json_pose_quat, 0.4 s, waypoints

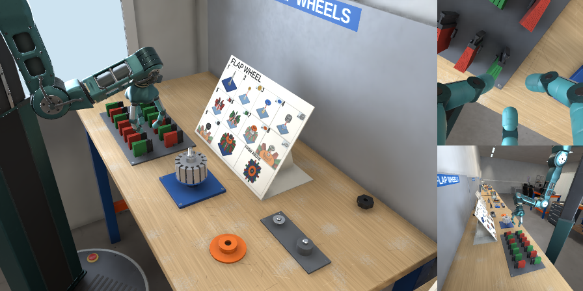R 224 252 118, 0 0 -100, 82 -57 0, 40, tips 0 -28 153, 24 14 152, -25 14 152. Base. Camera 833 -650 765, -31 77 -56, 93 37 0
{"arm": {"position": [0.224, 0.252, 0.118], "rotation": [0.001, 0.885, 0.466, 0.000], "gripper": 0.040, "thumb": [0.000, -0.028, 0.153], "index": [0.024, 0.014, 0.152], "middle": [-0.025, 0.014, 0.152]}, "base": [0.000, 0.000, 0.000]}

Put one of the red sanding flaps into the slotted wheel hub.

{"arm": {"position": [0.250, 0.293, 0.101], "rotation": [0.000, 0.885, 0.466, 0.000], "middle": [-0.024, 0.014, 0.152]}}
